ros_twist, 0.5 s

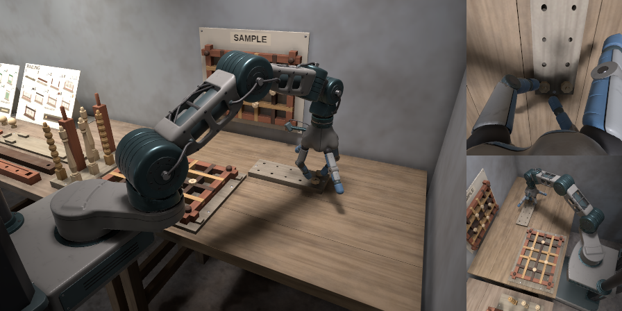R 613 -314 861, 0 0 -100, 78 -62 0, 32, tips 0 -26 158, 124 0 138, 0 25 158, -124 0 138. Base. Camera -240 -611 1410, 71 51 -48, 56 -82 -3

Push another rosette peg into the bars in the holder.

twist: {linear: {x: 0.000, y: -0.001, z: -0.040}, angular: {x: 0.00, y: 0.00, z: 0.00}}
gripper: {position: 0.032}
thumb: {thumb_x: 0.000, thumb_y: 0.000, thumb_z: 0.000}
index: {index_x: 0.000, index_y: 0.000, index_z: 0.000}
middle: {middle_x: 0.000, middle_y: 0.000, middle_z: 0.000}
ring: {ring_x: 0.000, ring_y: 0.000, ring_z: 0.000}
cmd_vel: {linear: {x: 0.000, y: 0.000}, angular: {z: 0.000}}
